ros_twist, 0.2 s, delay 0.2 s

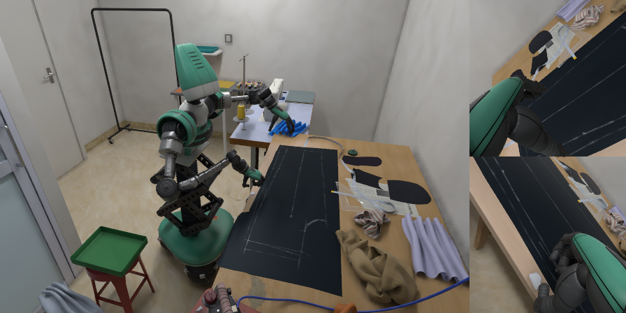R 448 -166 842, 1 0 -100, 87 49 1, 25, tips 16 19 107, 17 74 108, 6 44 75, -10 40 66, -22 39 60. L 522 91 1054, 0 0 -100, -100 0 0, 96, tips 15 12 123, 21 -106 124, 4 -106 125, -13 -107 122, -28 -104 102. Base. Camera 761 -1326 1731, -29 81 -51, 94 33 -1

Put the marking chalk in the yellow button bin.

right_twist: {linear: {x: -0.003, y: -0.003, z: -0.017}, angular: {x: -0.01, y: 0.00, z: 0.64}}
right_gripper: {position: 0.025}
right_thumb: {thumb_x: 0.000, thumb_y: 0.000, thumb_z: 0.000}
right_index: {index_x: 0.000, index_y: 0.000, index_z: 0.000}
right_middle: {middle_x: 0.000, middle_y: 0.000, middle_z: 0.000}
right_ring: {ring_x: 0.000, ring_y: 0.000, ring_z: 0.000}
right_little: {little_x: 0.000, little_y: 0.000, little_z: 0.000}
left_twist: {linear: {x: 0.000, y: 0.000, z: 0.000}, angular: {x: 0.00, y: 0.00, z: 0.00}}
left_gripper: {position: 0.096}
left_thumb: {thumb_x: 0.000, thumb_y: 0.000, thumb_z: 0.000}
left_index: {index_x: 0.000, index_y: 0.000, index_z: 0.000}
left_middle: {middle_x: 0.000, middle_y: 0.000, middle_z: 0.000}
left_ring: {ring_x: 0.000, ring_y: 0.000, ring_z: 0.000}
left_little: {little_x: 0.000, little_y: 0.000, little_z: 0.000}
cmd_vel: {linear: {x: 0.000, y: 0.000}, angular: {z: 0.00}}
